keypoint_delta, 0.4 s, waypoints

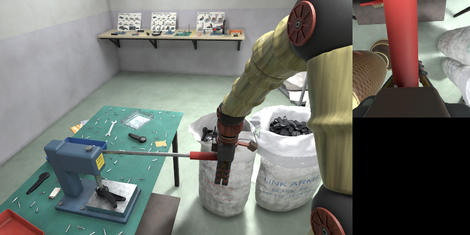R 141 617 572, -3 100 2, 23 -1 97, 17. Base. Camera 1532, -2 53 85, 100 4 0

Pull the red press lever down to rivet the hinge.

R502534500502499496502500496 B500500500
